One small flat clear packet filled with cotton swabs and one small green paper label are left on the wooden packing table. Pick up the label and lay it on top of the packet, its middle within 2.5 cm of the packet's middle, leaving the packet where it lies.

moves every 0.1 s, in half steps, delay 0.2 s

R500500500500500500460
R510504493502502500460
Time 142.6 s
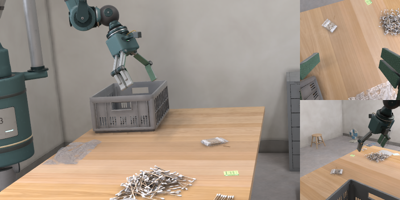C510 R487565710536589472441498419164e393367726

R525508482504504498460
R540514469508506495500
R551518458513510491460
R562522447519512486460
R566522443523514482460
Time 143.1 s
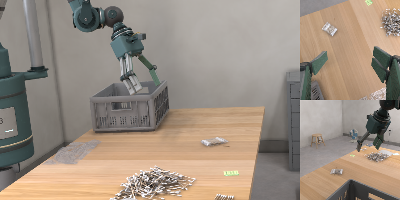C510 R493567705537590475438504422124e397369723

R567524439523516482460
R567524433523520482460
R567526429521522482475
R564526427515524485500
R564528425511528489500
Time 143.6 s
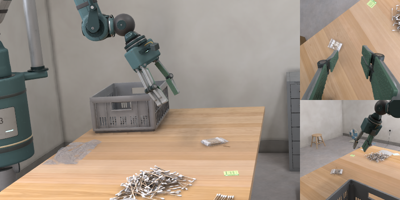C510 R512574687547587488429530436066e410376710

R562528423510530493500
R560530419510530493500
R556530419510530493500
R554532418508530493500
R550532420508528495500
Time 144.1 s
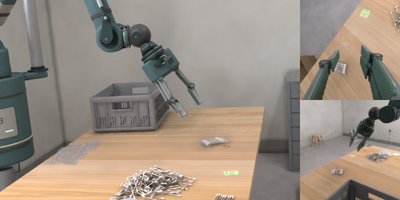C510 R529582666551585487418543461064e423387697

R544530422510526503500
R539528429511524513500
R535530435512520519500
R530528442512518523500
R526528444514518527500
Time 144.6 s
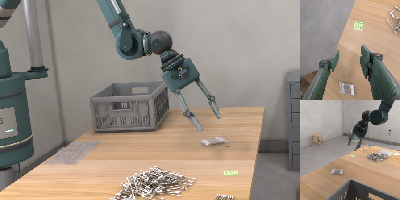C510 R542591644543589485410541487064e432398686

R524528446514516529500
R524528446512512529500
R522528446512510529500
R520532448510508525500
R518532452508504519500
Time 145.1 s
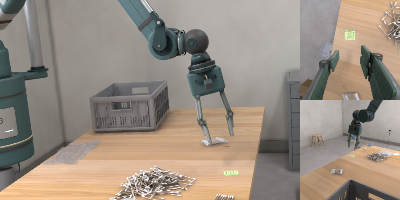C510 R549599629515599494401516505064e441410676

R515526459505500514500
R511524467503500508500
R507516481
hold
hold
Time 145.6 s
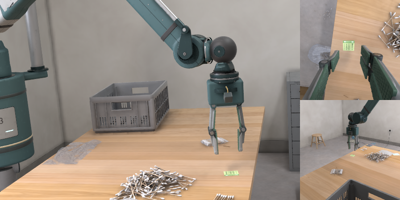C510 R553606617499600501400499508064e449427667

R500498500
hold
R502514498
R502536496
R502552496
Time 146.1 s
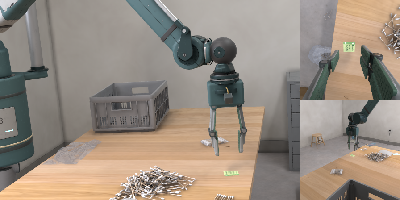C510 R553607617500600500400500508064e450428667

R502558496
R500554498
R500540498
R500526500
R500522500
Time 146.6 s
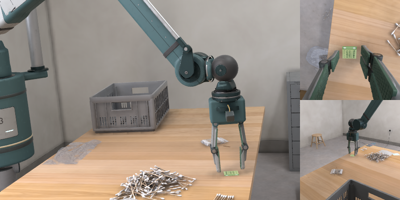C510 R553621616500600500400500508064e454437664

R500518500
R500516500
R500518500
R500520500500498500500
hold
hold
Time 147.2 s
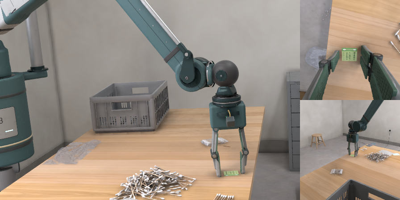C510 R554624616500600500400500508065e456440663

R500512500500498500497
R500508500500498500490
R500506500500498500490
R500504500500498500490
R500504500500500500466
R500502500
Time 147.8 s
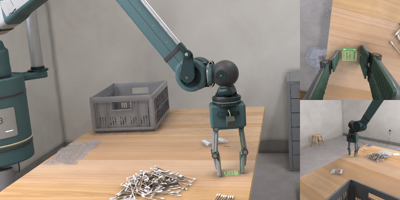C510 R554624616500600500400500508055e455440663

hold
hold
R500496500
R500486500
R500472502
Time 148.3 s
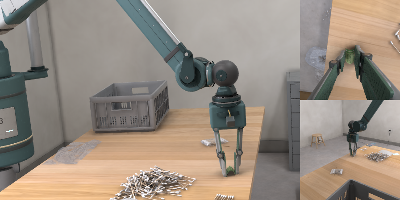C510 R554624616500600500400500508027e455440663

R498462506
R499456510
R501458512
R501476508
hold
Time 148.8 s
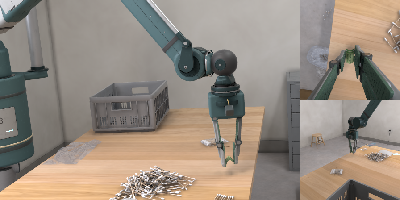C510 R553615618500600500400500508027e453434665

hold
hold
hold
R503492516500498498500
R506486532498496494500
R507482544493496489500
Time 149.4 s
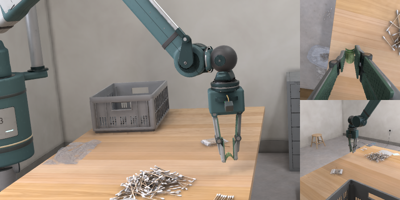C510 R554613618500600500400500508027e452432666

R508480548490496481500
R508478554490494475500
R508480558488494469500
R508480558487494467500
R507478558489494465500
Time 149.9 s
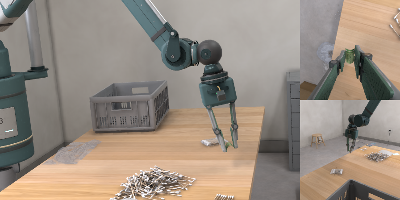C510 R556607632518598492402518502027e449421675

R507482558489492467500
R505482562490492469500
R505484570492490473500
R502482578494488478500
R501484590497488490500
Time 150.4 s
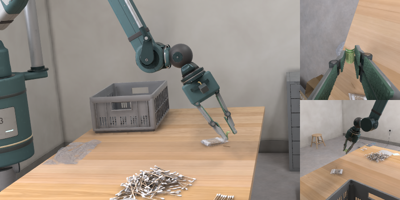C510 R558602649548586484412547492027e445412685

R499488596500486500500
R497494594503486508500
R495498589503486516500
R494502579506486524500
R493508567506488532500
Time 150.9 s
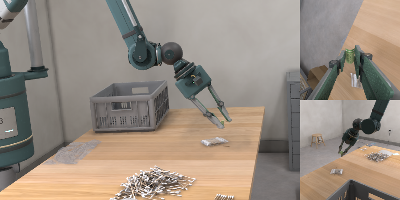C510 R557598674553584487416550480027e445407697

R493510559507490536500
R492514555507490538500
R490518549507490538500
R491524545507492538500
R491530541507492534500
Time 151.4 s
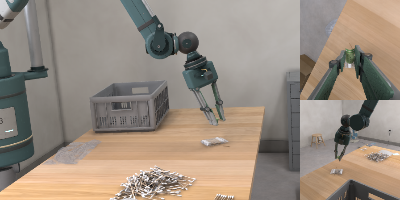C510 R555601692526596495407524473027e446407707

R493536537504492530500
R494538529504494520500
R496538522503498512500
R495534514
R499532510
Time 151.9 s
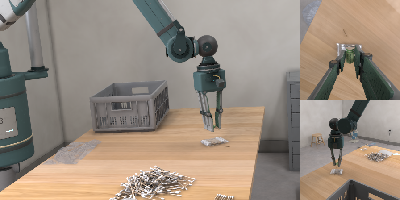C510 R553610702502600499405501468027e455417711

R498526504
R498524502
R500520502
R500514500
R500508500
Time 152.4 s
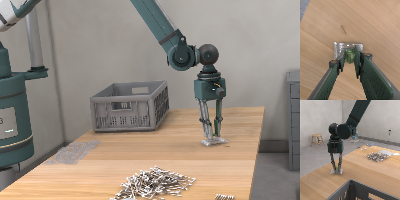C510 R552618704500600500405500468027e459423712

hold
hold
hold
R500500500500500500533
hold
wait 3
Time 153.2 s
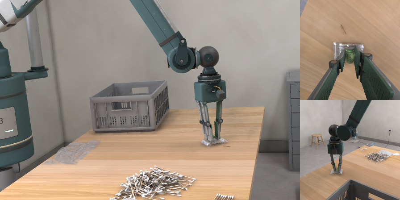C510 R552620704500600500405500468027e460425712

hold
hold
hold
R500492500500500500540
R500476500
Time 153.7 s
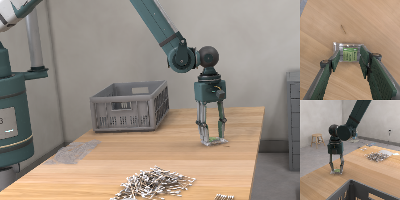C510 R552620704500600500405500468060e460425712

R500460500500500496500
R500450500499500490500
R500448500499500482500
R502450500498500474500
R500452500498500470500
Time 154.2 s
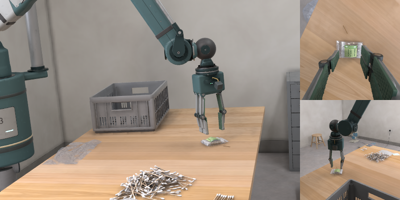C510 R552610704505600499405505468074e456418712

R500452500498500470500
R502452500498500470500
R502450500498500470500
R500448500498500474500
R500450500499500482500
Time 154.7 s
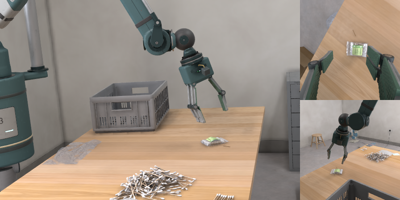C510 R553597704532595497410529467100e444403713

R502464500499500490500
hold
R502498500
R500500500
hold
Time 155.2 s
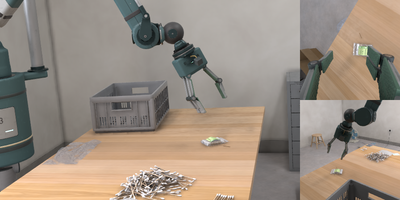C510 R553587704543590497414539467100e436396714

hold
hold
hold
hold
hold
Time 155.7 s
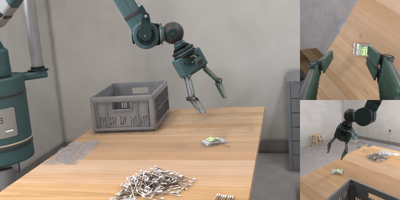C510 R553587704543590497414539467100e436395714

hold
hold
hold
hold
hold
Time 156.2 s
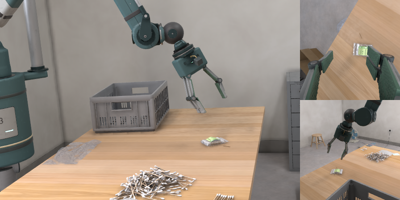C510 R553587704543590497414539467100e436396714

done
